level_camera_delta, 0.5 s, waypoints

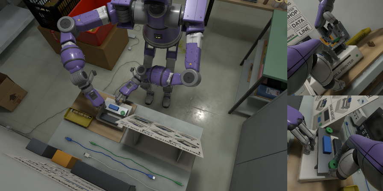R -303 976 439, -1 100 2, 63 2 -78, 11, tips 15 29 124, 16 65 125, 7 44 67, -10 41 59. L -199 1033 496, -36 85 -38, 58 53 62, 60, tips 15 -10 124, 24 -85 125, 6 -84 125, -10 -40 66. Base. Camera 1086, -5 89 45, 100 6 0

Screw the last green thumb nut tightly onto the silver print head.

R500500500499579500489t502510498i501488496m500501496r500502497 L500501500500500500499t500500500i500500500m501500500r500500500 B500500500
